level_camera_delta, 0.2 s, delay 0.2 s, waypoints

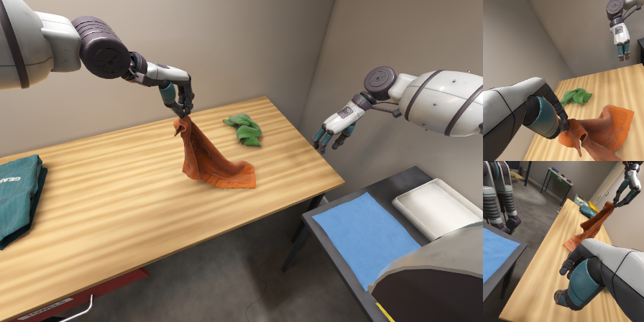R 328 530 536, 0 100 1, -96 0 -27, 36, tips 22 30 153, 30 86 155, 6 86 155. L -175 355 512, 5 100 7, -54 9 -84, 0, tips 20 -50 153, 25 -70 154, 5 -54 151. Base. Head -20 49. Camera 1498, 0 75 66, 100 0 0

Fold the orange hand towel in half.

R499500500500500500499t500500500m500500500 L486486504501497499500t507464483i504523490m502506496 B500500500 E501500
